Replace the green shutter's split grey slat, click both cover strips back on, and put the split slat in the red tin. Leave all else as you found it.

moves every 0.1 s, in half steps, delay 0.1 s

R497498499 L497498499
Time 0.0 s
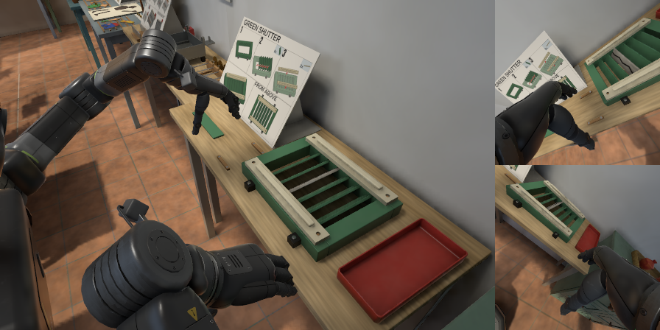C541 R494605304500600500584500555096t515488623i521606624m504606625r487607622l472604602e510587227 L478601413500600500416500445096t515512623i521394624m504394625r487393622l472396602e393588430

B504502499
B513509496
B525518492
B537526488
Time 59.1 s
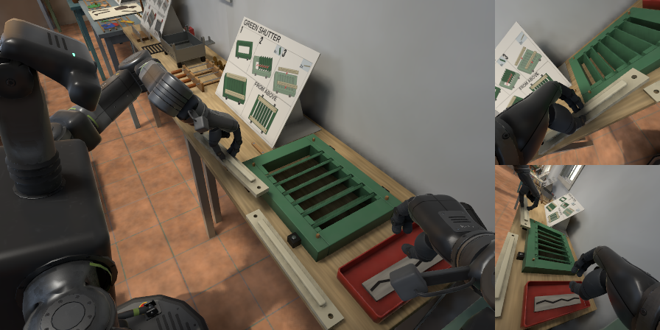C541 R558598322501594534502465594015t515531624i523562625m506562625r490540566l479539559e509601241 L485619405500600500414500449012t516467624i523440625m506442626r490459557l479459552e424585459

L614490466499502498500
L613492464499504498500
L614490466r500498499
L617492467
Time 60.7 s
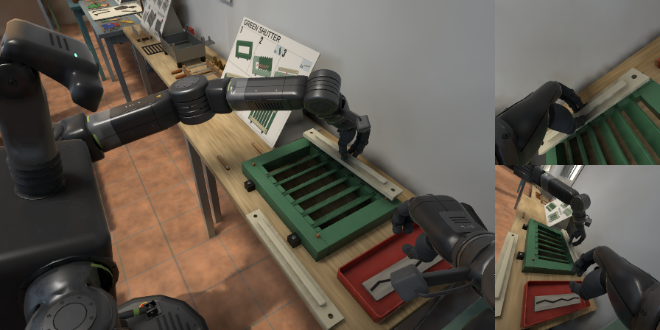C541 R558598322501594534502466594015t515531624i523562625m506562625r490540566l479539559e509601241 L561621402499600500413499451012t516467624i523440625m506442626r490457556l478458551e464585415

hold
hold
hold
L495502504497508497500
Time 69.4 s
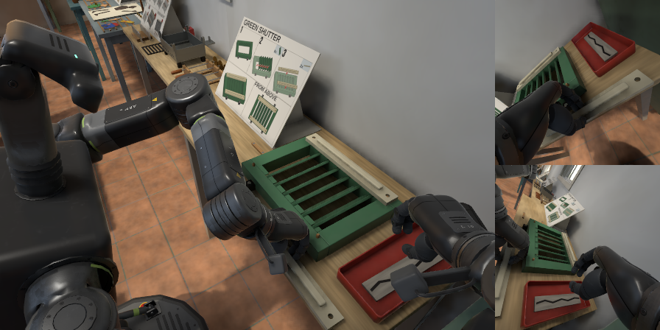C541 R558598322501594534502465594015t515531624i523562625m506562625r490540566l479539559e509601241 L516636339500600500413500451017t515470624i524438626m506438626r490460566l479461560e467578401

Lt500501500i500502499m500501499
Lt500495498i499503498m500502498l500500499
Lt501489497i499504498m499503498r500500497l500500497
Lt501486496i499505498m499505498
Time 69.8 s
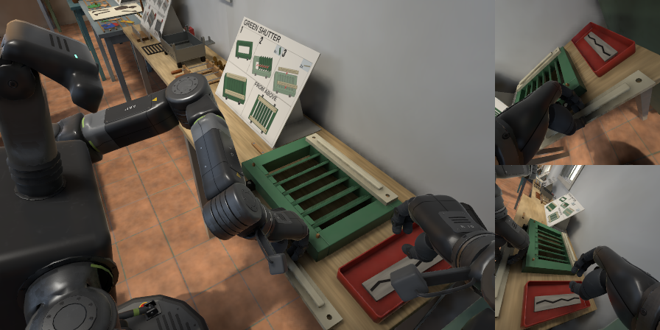C541 R558598322501594534502465594015t515531624i523562625m506562625r490540566l479539559e509601241 L516636339500600500413500451014t515470624i524441625m507441625r490460566l479461559e467578401

L498496501r500500497
L498488501i499506498r500500497l501500498
L498478501l501499498e497484497
L496460502r500500497l501499498
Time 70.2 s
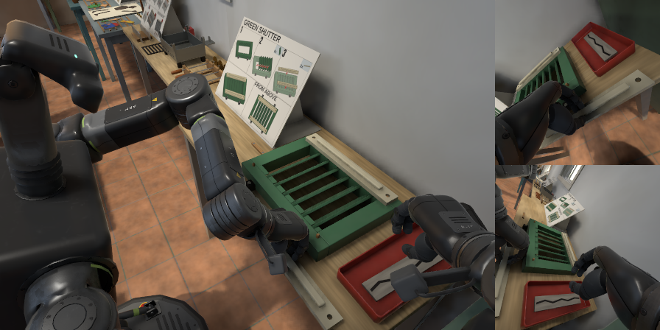C541 R558598321501594534502465594015t515531624i523562625m506562625r490540566l479539559e509601241 L516636339500600500413500451012t515468624i524441625m506441625r490460562l479460556e467578401

L497444503r500500497l500500498
L498426512
L499422524r500499497l500500498
L498436557
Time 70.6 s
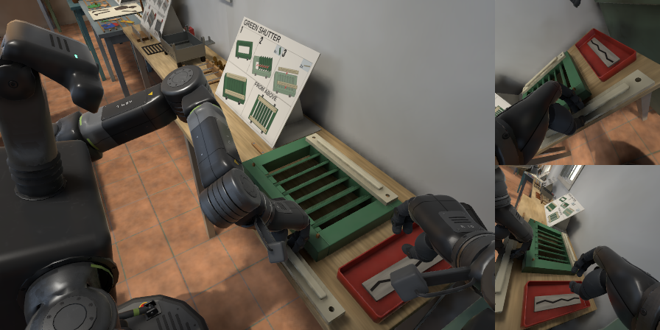C541 R558598321501594535502465594015t515531624i523562625m506562625r490540566l479539559e509601241 L516627339500600500413500451012t515468624i524441625m506441625r490460559l479460554e466573402

L498458586e472480573
L500478611r499499499l500499499
L500486616
L500492616
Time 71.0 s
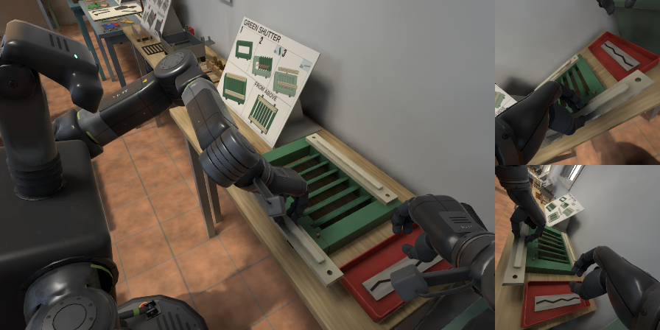C541 R558598322501594535502465594015t515531624i523562625m506562625r490540566l479539559e509601241 L516618353500600500413500451012t515468624i524441625m506441625r490459557l479459552e461569414

L498496612r500498499l500499499
L498512588500502500500e464514568
L497528560
L497526529
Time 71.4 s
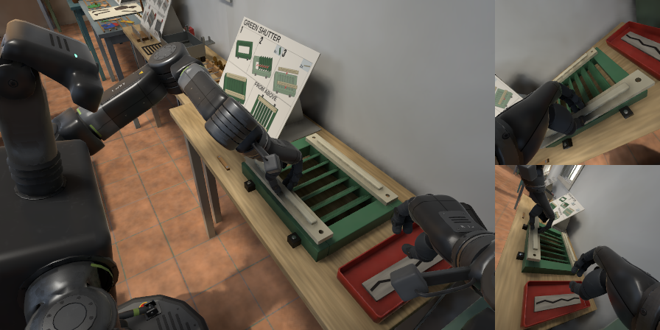C541 R558598322501594534502466594015t515531624i523562625m506562625r490540566l479539559e509601241 L516618374500600500413500451012t515468624i524441625m506441625r490457556l478458551e453571430

hold
hold
hold
hold
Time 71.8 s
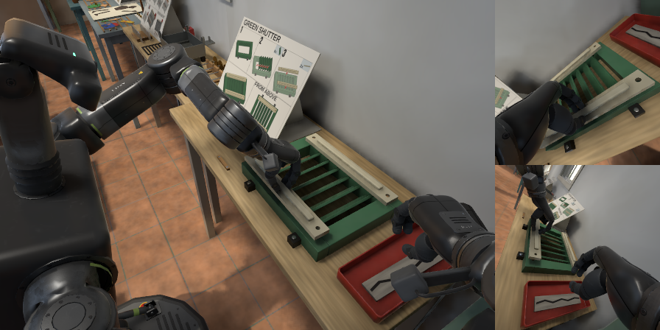C541 R558598321501594535502465594015t515531624i523562625m506562625r490540566l479539559e509601241 L516621377500600500412500452012t515468624i524441625m506441625r490457556l478458551e452573433

L498502501500498500500
L500506500501496502500
hold
L499502498
hold
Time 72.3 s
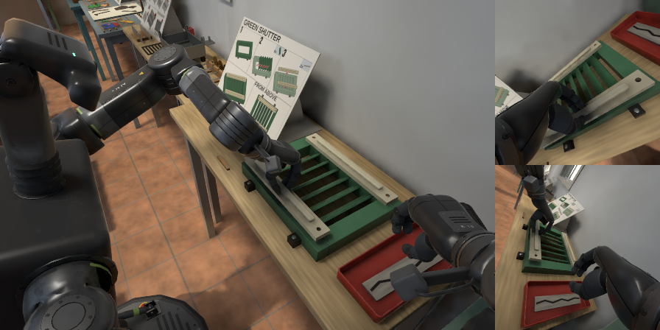C541 R558598322501594534502466594015t515531624i523562625m506562625r490540566l479539559e509601241 L516622377499600501413499451012t515468624i524441625m506441625r490457556l478458551e452573432

hold
hold
L498496501502502499500
L499498503
L498504501
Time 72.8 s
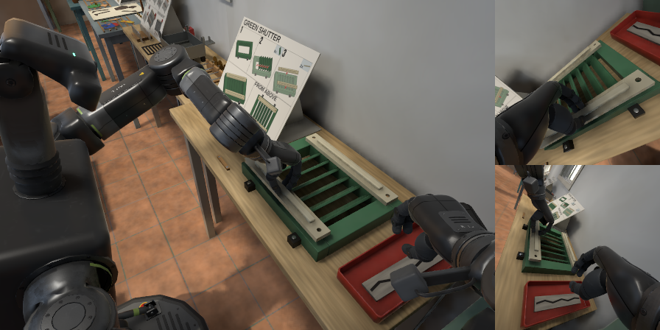C541 R558598322501594534502465594015t515531624i523562625m506562625r490540566l479539559e509601241 L517623377499600501413500451012t515468624i524441625m506441625r490457556l478458551e452574432

L496512502
L496516502
L496514502
L498508501
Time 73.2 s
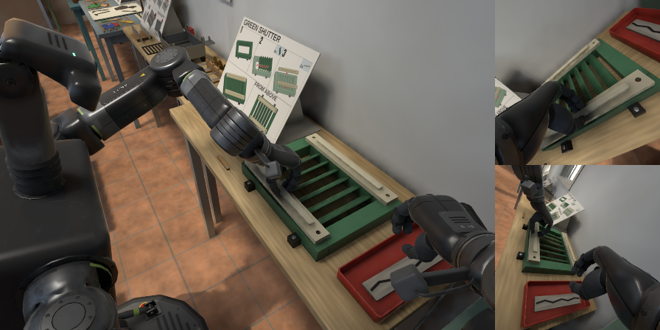C541 R558598322501594534502465594015t515531624i523562625m506562625r490540566l479539559e509601241 L516625377499600501413500451012t515468624i524441625m506441625r490457556l478458551e453575432

hold
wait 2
L498508501
L498516501
L496524502
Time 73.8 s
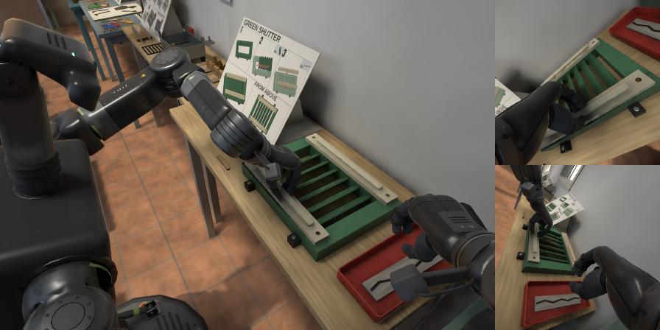C541 R558598321501594535502465594015t515531624i523562625m506562625r490540566l479539559e509601241 L517626377500600501413500451012t515468624i524441625m506441625r490457556l478458551e453575432

L496530502
L496530502
hold
L496520502
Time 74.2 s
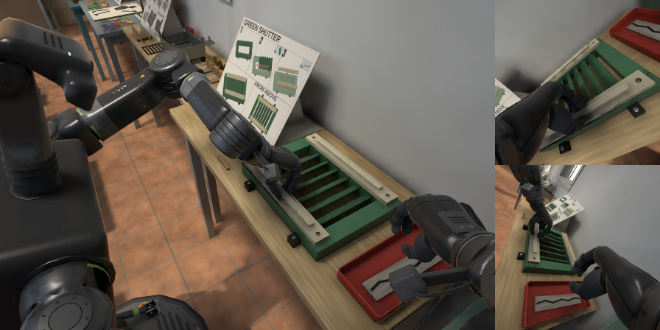C541 R558598321501594535502465594015t515531624i523562625m506562625r490540566l479539559e509601241 L517626377501600501413501451012t515468623i524442625m506441625r490457556l478458551e453576433

L496510502
L496500502501500502500
L496492502
L496490500
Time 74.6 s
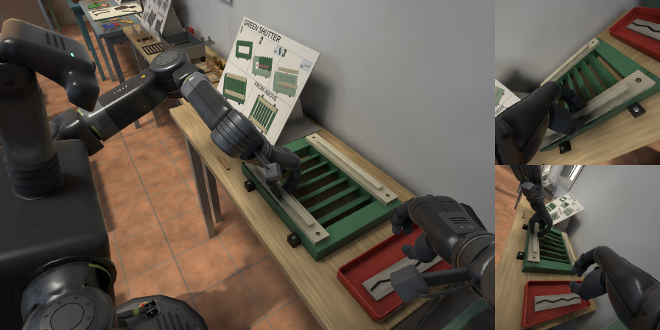C541 R559598322501594534502466594015t515531624i523562625m506562625r490540566l479539559e509601242 L517626377499600501413500451012t515468624i524442625m506441625r490457556l478458551e453576433

Le498486496
hold
hold
hold
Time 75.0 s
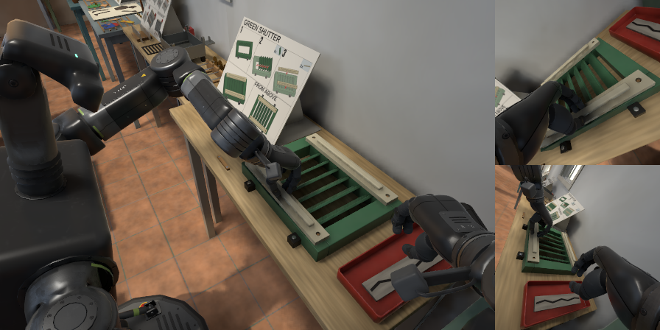C541 R558598322501594534502466594015t515531624i523562625m506562625r490540566l479539559e509601241 L517626377499600501413500451012t515468624i524441625m506441625r490457556l478458551e453575432

Lt500495499i499504499m500503499
L496504502t500503501i500499501m500499501
Lt500507502i501496501m500497501
Lt500508501i501495501m500496501
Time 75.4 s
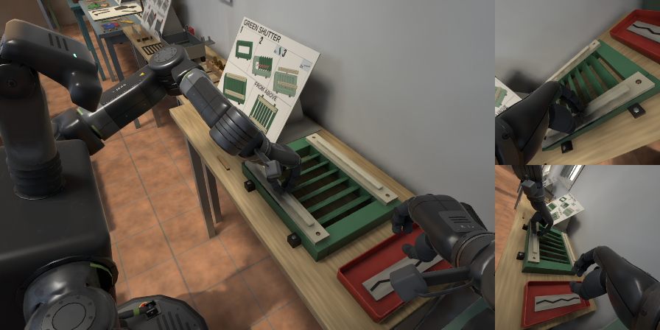C541 R558598321501594535502465594015t515531624i523562625m506562625r490540566l479539559e509601241 L517624377500600501413501451003t515462622i523444624m506443624r490457556l478458551e452574432

Lt499509501i500496500m500496500
L496500502t499510501i500496500m500496500
L493468503t499518502i500490500m500490500r500501504l500502503
L487430510t500519501i500487500m500488500l500501503
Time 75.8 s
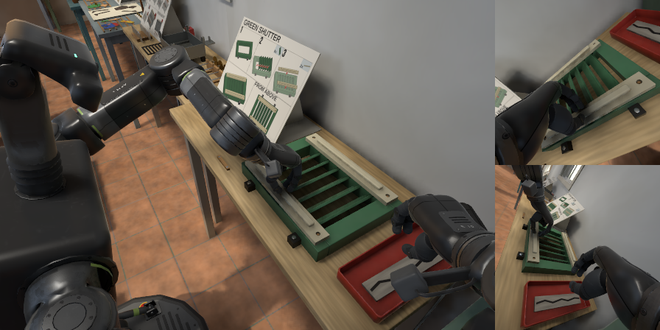C541 R558598322501594534502466594015t515531624i523562625m506562625r490540566l479539559e509601241 L517625377500600501413500451014t515468623i524439625m506438625r490457556l478458551e452574432

L470408526t500509501r500502507l501502506
L450416545l500501503
L434434563t500498500r500499503l500500503
L424446572t500498500r500500502l500500502e428482566
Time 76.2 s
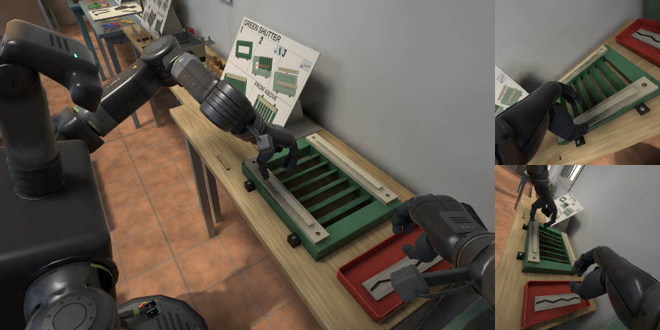C541 R558598321501594535502465594015t515531624i523562625m506562625r490540566l479539559e509601241 L512611381500600501413500451041t515482624i524426625m506427625r490459562l478460556e447568436

L421452575r500500502e420484563
L423456570r500501503e420488558
L446472547r500501501l501500501e449498537
Lr500501501e476496515
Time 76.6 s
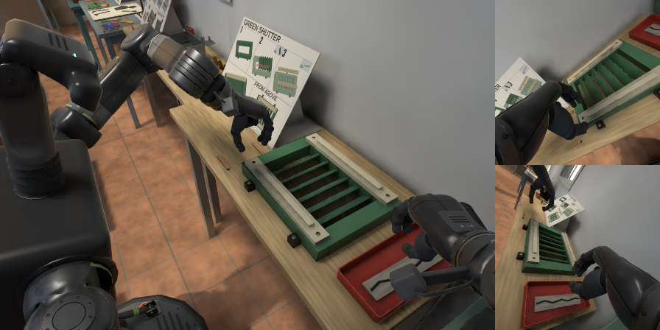C541 R558598322501594534502466594015t515531624i523562625m506562625r490540566l479539559e509601241 L498602395500600501413500451040t515481624i524426625m506426625r490459565l478460558e433565448

L494498502
Ll500501501
hold
hold
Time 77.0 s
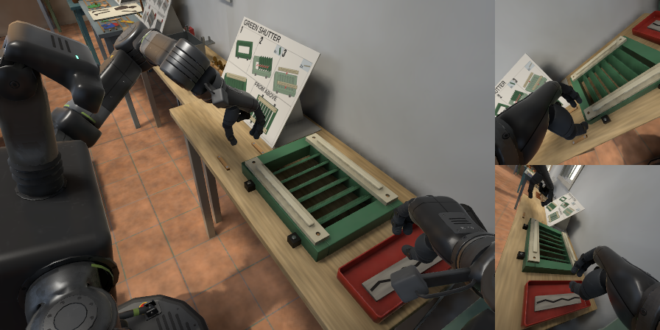C541 R559598321501594534502466594015t515531624i523562625m506562625r490540566l479539559e509601241 L495601397499600501413500451040t515481624i524426625m506426625r490460566l479460559e429565450

hold
hold
hold
hold
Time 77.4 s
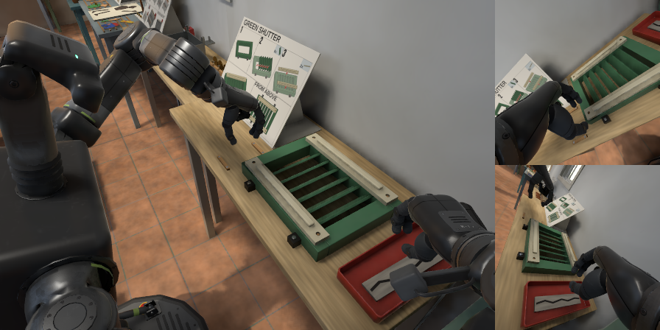C541 R558598322501594535502465594015t515531624i523562625m506562625r490540566l479539559e509601241 L495600397499600501413500451040t515481624i524426625m506426625r490460566l479461560e429565450

hold
hold
hold
hold
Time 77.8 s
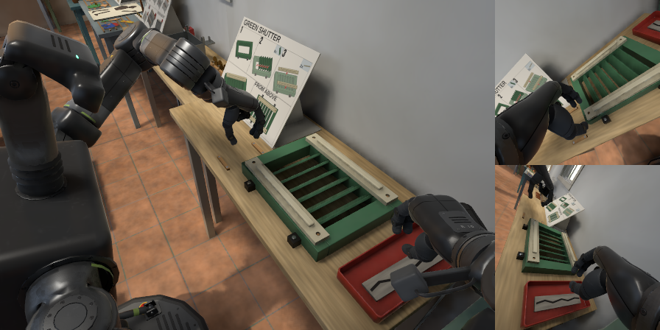C541 R558598322501594534502465594015t515531624i523562625m506562625r490540566l479539559e509601241 L495600397499600501413500451040t515481624i524426625m506426625r490460566l479461560e429565450

hold
hold
hold
hold
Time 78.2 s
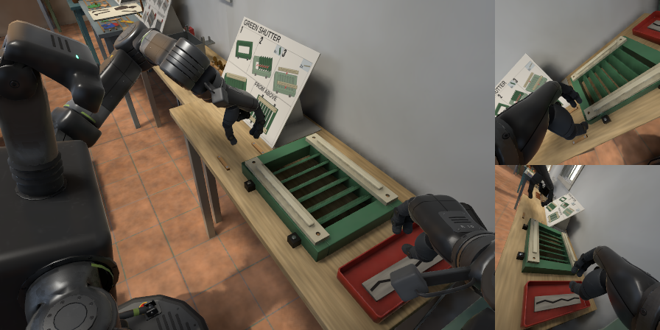C541 R558598322501594534502465594015t515531624i523562625m506562625r490540566l479539559e509601241 L495600397499600501413500451040t515481624i524426625m506426625r490460566l479461560e429565450

done
